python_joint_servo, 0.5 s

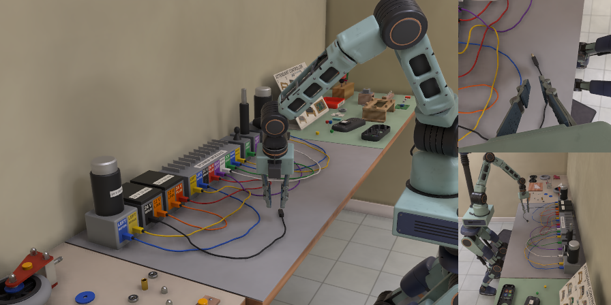R joints -75 34 -49 117 5 42 94, 418 148 83, 15 -33 -93, -92 -39 -1, 26. Torso joints 308. Base. Camera -121 1290 661, 49 -81 -33, -86 -50 -3
arm.servo_j([-1.312, 0.585, -0.859, 2.051, 0.089, 0.730, 1.637])
arm.gripper.move(0.026)
torso.move(0.308)
base.move(0.000, 0.000, 0.000)

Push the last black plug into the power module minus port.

arm.servo_j([-1.227, 0.485, -0.884, 2.184, -0.004, 0.563, 1.413])
